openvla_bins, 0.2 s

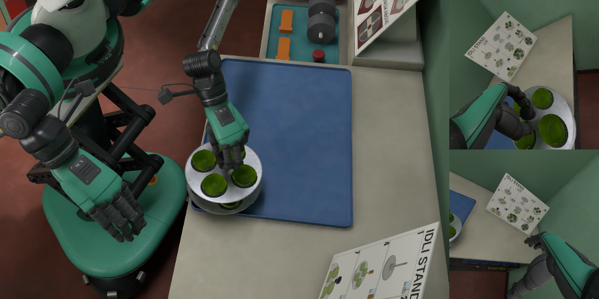R -191 99 877, 1 61 79, 85 42 -33, 96, tips 15 -12 123, 21 106 124, 4 106 125, -13 107 122, -28 104 102. L -4 16 1168, 0 61 79, -54 -67 51, 40, tips 15 -19 124, 24 -74 125, 7 -74 125, -10 -40 65, -22 -40 58. Base. Camera 1073, -1 -61 -79

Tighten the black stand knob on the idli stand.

128 128 128 128 128 128 255 128 128 128 128 128 128 128 128 128 128 128 128 128 128 128 129 128 128 127 81 66 106 128 128 128 128 128 128 128 128 128 128 128 128 128 128 129 128 128 128
